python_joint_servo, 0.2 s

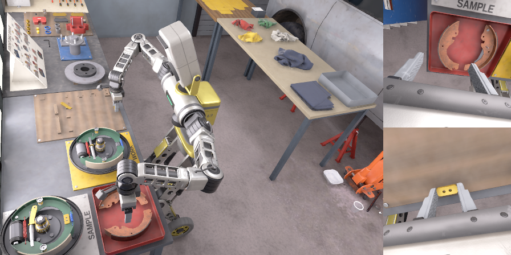R joints 106 78 -121 133 -98 77 54, 304 -292 24, 0 0 -100, 2 -100 0, 39. L joints 126 72 -113 86 -80 103 10, 421 453 206, 0 0 -100, -7 -100 0, 90. Torso joints 365. Base. Camera 572 998 1165, -38 -62 -68, -91 36 18
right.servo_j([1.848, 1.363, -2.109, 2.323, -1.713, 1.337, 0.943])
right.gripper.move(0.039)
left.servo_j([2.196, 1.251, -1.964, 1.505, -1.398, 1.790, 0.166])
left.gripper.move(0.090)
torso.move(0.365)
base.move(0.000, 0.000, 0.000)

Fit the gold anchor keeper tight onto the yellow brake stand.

right.servo_j([1.896, 1.294, -2.036, 2.343, -1.614, 1.400, 1.015])
right.gripper.move(0.029)
left.servo_j([2.195, 1.251, -1.964, 1.503, -1.398, 1.789, 0.165])
